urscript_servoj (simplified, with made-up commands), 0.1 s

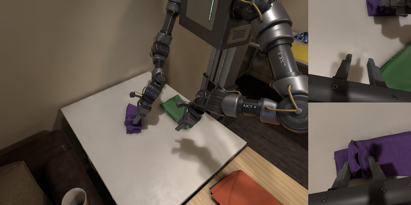R joints 25 -5 -72 65 25 -69 68, 500 43 836, 52 -5 -85, -32 -94 -13, 40. L joints 29 62 -75 127 -30 -46 76, 349 259 940, 36 -29 -89, -62 -78 0, 36. Torso joints 939. Base. Camera 702 740 1627, -31 -67 -68, -91 42 0
right: servoj([0.4305, -0.0896, -1.2553, 1.1370, 0.4386, -1.2075, 1.1919])
right: rq_move(162)
left: servoj([0.4995, 1.0743, -1.3152, 2.2195, -0.5213, -0.7950, 1.3237])
left: rq_move(172)
set_torso([0.939])
set_base([0.000, 0.000, 0.0000])

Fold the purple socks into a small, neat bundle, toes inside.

right: servoj([0.4440, -0.0891, -1.2282, 1.1984, 0.4489, -1.3227, 1.1717])
right: rq_move(157)
set_base([0.000, 0.000, 0.0003])
